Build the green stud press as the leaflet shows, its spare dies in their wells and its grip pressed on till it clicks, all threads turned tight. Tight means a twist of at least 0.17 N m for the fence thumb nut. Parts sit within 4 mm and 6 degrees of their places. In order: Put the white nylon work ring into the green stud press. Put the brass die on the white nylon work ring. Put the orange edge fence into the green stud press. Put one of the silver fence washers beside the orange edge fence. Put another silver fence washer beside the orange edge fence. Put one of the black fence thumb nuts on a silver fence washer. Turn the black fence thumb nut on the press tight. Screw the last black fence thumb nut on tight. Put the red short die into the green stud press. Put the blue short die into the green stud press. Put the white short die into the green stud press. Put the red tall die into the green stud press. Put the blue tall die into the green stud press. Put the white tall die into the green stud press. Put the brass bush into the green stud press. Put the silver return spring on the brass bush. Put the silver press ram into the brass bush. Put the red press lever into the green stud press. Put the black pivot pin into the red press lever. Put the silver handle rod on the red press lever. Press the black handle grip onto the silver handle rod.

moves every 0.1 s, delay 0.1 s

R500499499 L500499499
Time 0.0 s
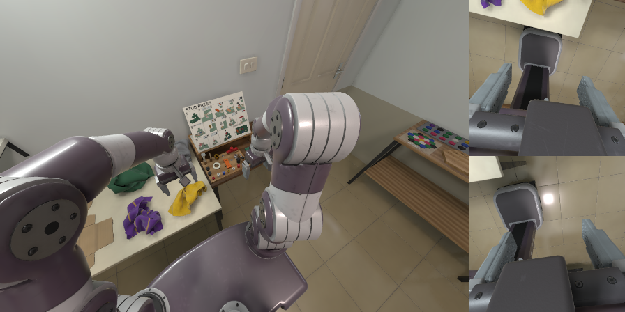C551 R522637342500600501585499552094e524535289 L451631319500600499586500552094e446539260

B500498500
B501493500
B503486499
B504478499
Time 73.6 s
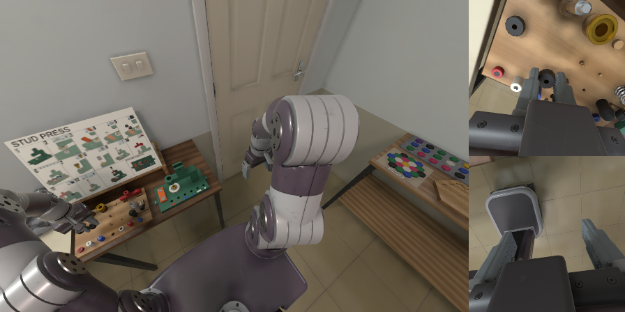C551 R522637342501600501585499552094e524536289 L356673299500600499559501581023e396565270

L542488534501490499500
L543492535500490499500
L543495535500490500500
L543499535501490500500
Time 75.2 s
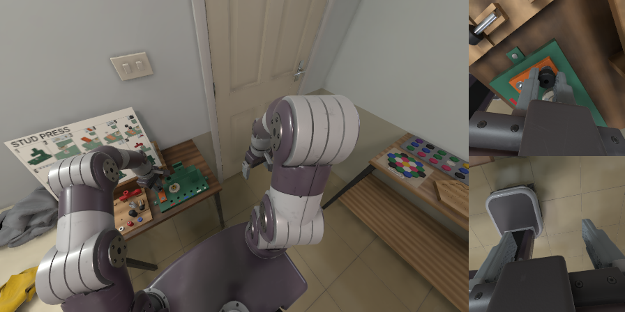C551 R522637342500600501585499552094e524536289 L406676340500600500522500598023e422571293

hold
L500500500
L500502499
L500503499
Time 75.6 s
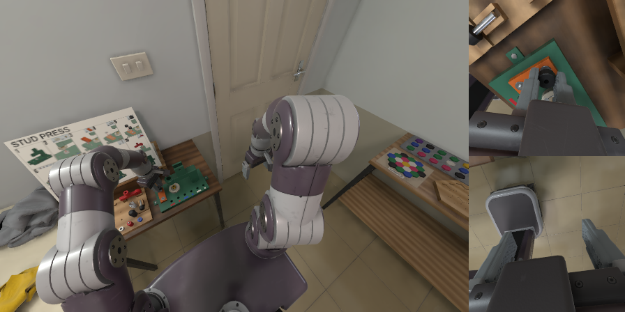C551 R522637342500600501585499552094e524536289 L406677340500600500522500598023e422571293

L500503499
L500502499
L500502499
L500502499500512500500
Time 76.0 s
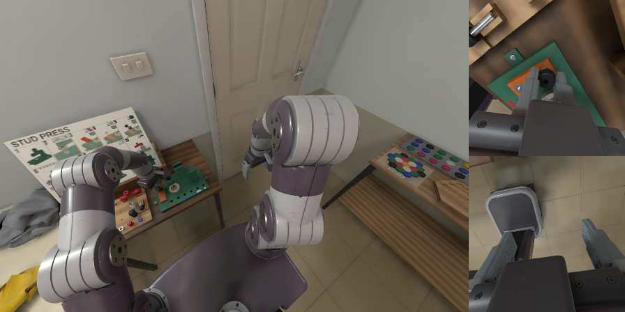C551 R522637342500600501585499552094e524536289 L406678340500600500522500598023e422572293

L500502499500533500500
L500501499500548500500
L500500499500554500500
L500500499500555500500
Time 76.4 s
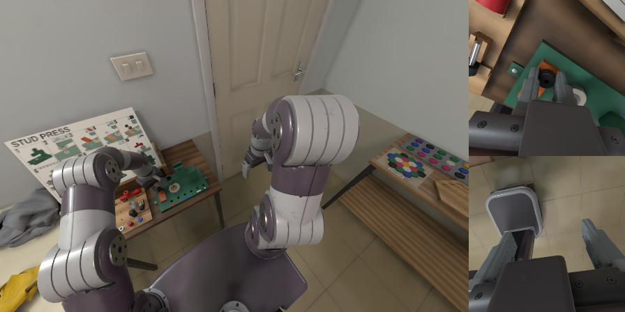C551 R522637342500600501585499552094e524536289 L405678340500600500573500569023e422572294

L501501499500555500500
L501501499500555500500
L501500500500555500500
L501500500500554500500
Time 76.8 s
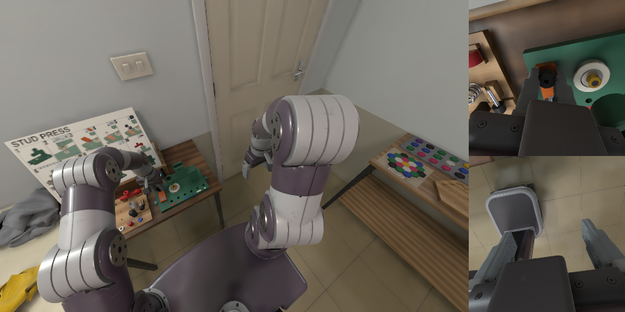C551 R522637342500600501585499552094e524536289 L406679341500600500600500496023e422573294

L500500500500555500500
L500501499500555500500
L501501499500555500500
L501501499500542500500
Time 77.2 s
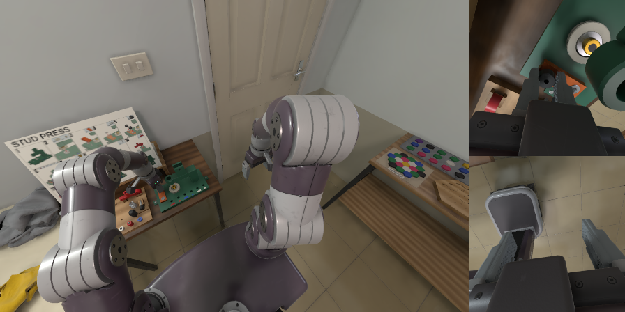C551 R522637342500600501585499552094e524536289 L405679340500600499568499426023e422573294

L501500499500522500500
hold
hold
hold
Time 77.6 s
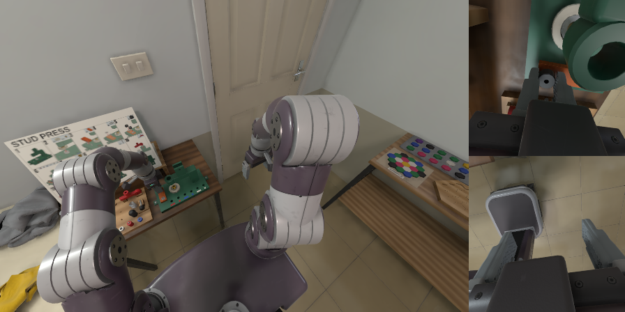C551 R522637342500600501585499552094e524536289 L406679340500600499552499415023e422573294

L501500499500500500510
L501500499500500500505
hold
hold
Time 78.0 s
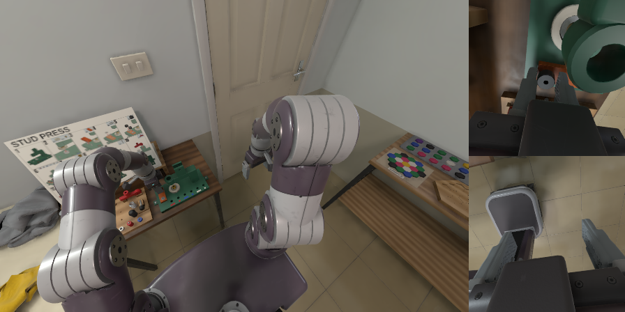C551 R522637342500600501585499552094e524536289 L406679340500600499552499414028e422573294

L499500500
L497500503
L494500502
L489499497
L489499493
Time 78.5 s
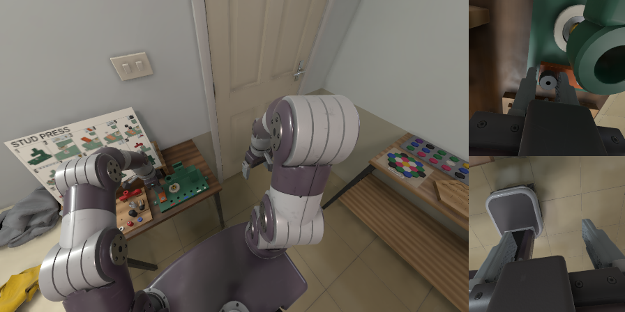C551 R522637342500600501585499552094e524536289 L404679341501600499552498415030e420574294

L495499490
L507499495
L520499505
L521499511
